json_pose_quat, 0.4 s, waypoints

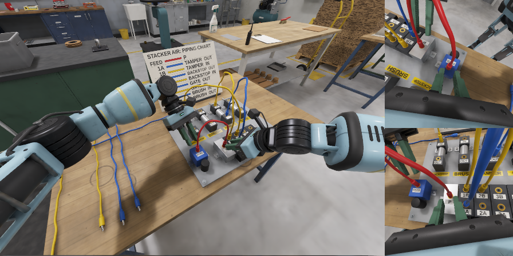R 512 -145 80, 46 47 -75, 71 -71 -1, 22. L 526 1 88, -46 -45 -77, -70 72 -1, 22. Base. Head 0 46. Camera 198 0 494, 69 0 -72, 0 -100 0
{"right": {"position": [0.512, -0.145, 0.080], "rotation": [0.141, -0.866, -0.356, -0.322], "gripper": 0.022}, "left": {"position": [0.526, 0.001, 0.088], "rotation": [0.315, 0.351, -0.872, 0.133], "gripper": 0.022}, "base": [0.000, 0.000, 0.000], "head": [0.000, 0.804]}

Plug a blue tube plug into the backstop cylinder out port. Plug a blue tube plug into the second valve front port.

{"right": {"position": [0.433, -0.073, 0.091], "rotation": [0.053, -0.939, -0.308, -0.143]}, "left": {"position": [0.563, 0.059, 0.081], "rotation": [0.136, 0.304, -0.942, 0.050]}}
